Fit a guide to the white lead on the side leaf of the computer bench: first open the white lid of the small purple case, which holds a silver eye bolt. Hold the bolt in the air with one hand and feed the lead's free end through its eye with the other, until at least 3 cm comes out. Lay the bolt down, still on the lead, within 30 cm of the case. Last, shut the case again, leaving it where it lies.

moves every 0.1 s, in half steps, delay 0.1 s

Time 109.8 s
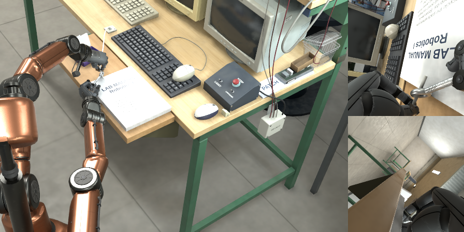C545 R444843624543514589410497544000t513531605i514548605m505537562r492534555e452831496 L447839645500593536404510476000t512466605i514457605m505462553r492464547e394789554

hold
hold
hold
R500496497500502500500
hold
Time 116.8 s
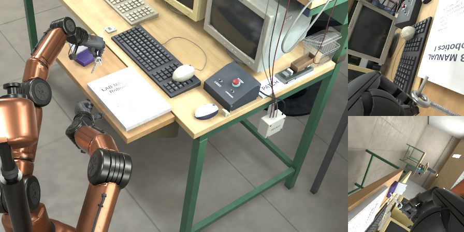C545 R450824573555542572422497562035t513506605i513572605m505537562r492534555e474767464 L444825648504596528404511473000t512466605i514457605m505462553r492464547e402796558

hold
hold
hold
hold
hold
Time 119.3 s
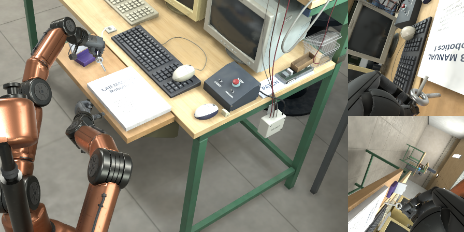C545 R450824573555542572422497562035t513506605i513572605m505537562r492534555e474767464 L444825648504596528404511473000t512466605i514457605m505462553r492464547e402796558

hold
hold
hold
hold
hold
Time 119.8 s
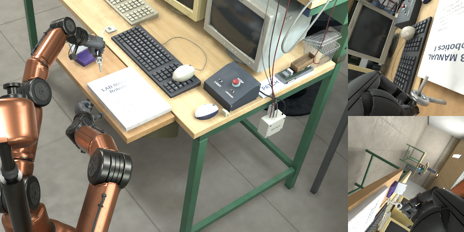C545 R450824573555542572422497562035t513506605i513572605m505537562r492534555e474767464 L444825648504596528404511473000t512466605i514457605m505462553r492464547e402796558

hold
hold
hold
hold
hold
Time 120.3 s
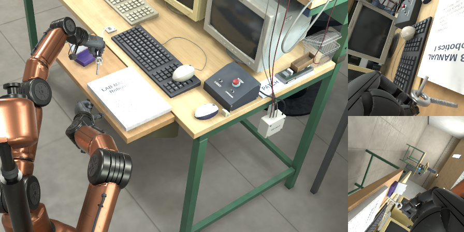C545 R450824573555542572422497562035t513506605i513572605m505537562r492534555e474767464 L444825648504596528404511473000t512466605i514457605m505462553r492464547e402796558

hold
hold
hold
hold
hold
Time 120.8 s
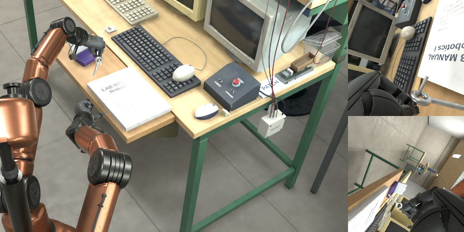C545 R450824573555542572422497562035t513506605i513572605m505537562r492534555e474767464 L444825648504596528404511473000t512466605i514457605m505462553r492464547e402796558

hold
hold
hold
hold
hold
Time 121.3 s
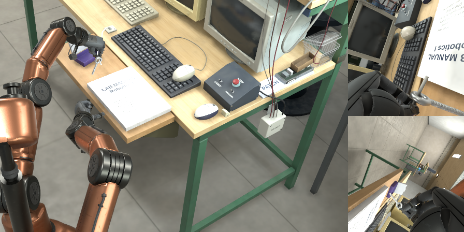C545 R450824573555542572422497562035t513506605i513572605m505537562r492534555e474767464 L444825648504596528404511473000t512466605i514457605m505462553r492464547e402796558

hold
hold
hold
hold
hold
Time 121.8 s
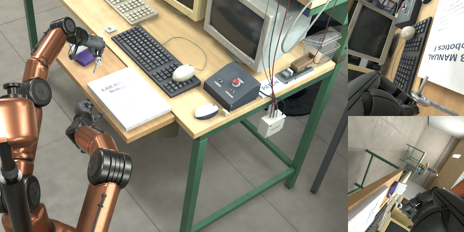C545 R450824573555542572422497562035t513506605i513572605m505537562r492534555e474767464 L444825648504596528404511473000t512466605i514457605m505462553r492464547e402796558

hold
hold
L487504502500496497500
L475510506502492496500
L469512508502492496500
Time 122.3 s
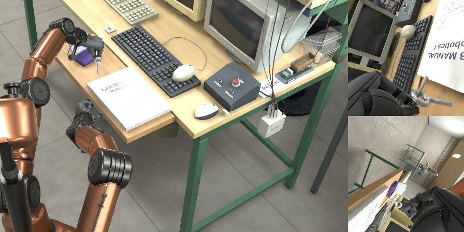C545 R451824573555542572422497562035t513506605i513572605m505537562r492534555e474767464 L443827649504596528405513471000t512466605i514457605m505462553r492464547e401796558

L472512509502492496500
L480512507502494496500
L485508503
L487506502502498499500
L490506503500498497500
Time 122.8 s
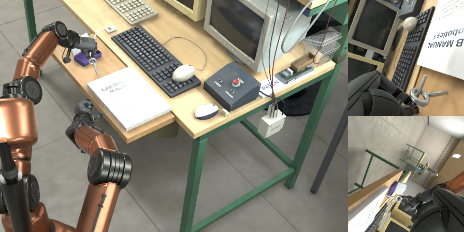C545 R450824573555542572422497562035t513506605i513572605m505537562r492534555e474767464 L437830651505595530407516466000t512466605i514458605m505462553r492464547e395794557

L491504502
L492502503502498499500
L494500502
L494498502500498500500
L494500502500498500500
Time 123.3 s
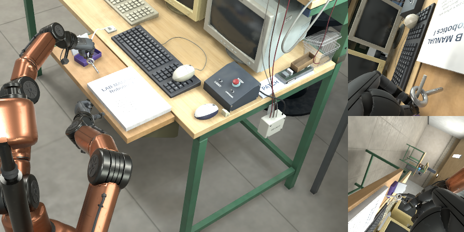C545 R450824573555542572422497562035t513506605i513572605m505537562r492534555e474767464 L435831652506595531408517464000t512466605i514458605m505462553r492464547e393794557

L494500502502498499500
L491498502
L491498502
L496500501499498498500
L500500500
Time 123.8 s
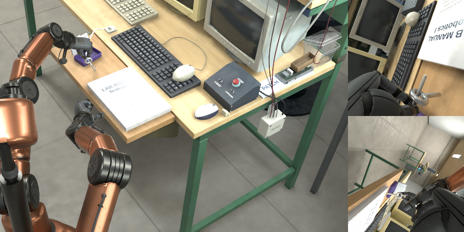C545 R450824573555542572422497562035t513506605i513572605m505537562r492534555e474767464 L433831653506595531409518463000t512466605i514458605m505462553r492464547e392795557

L502498499500500500500
L502498499
hold
hold
hold
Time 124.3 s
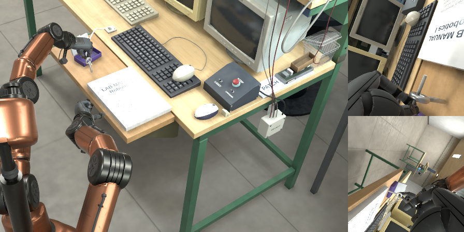C545 R450824573555542572422497562035t513506605i513572605m505537562r492534555e474767464 L433831653506595531409518463000t512466605i514458605m505462553r492464547e392795557

hold
hold
hold
hold
hold
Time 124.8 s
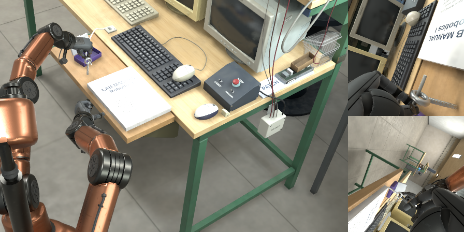C545 R450824573555542572422497562035t513506605i513572605m505537562r492534555e474767464 L433831653506595531409518463000t512466605i514458605m505462553r492464547e392795557

hold
hold
hold
hold
hold
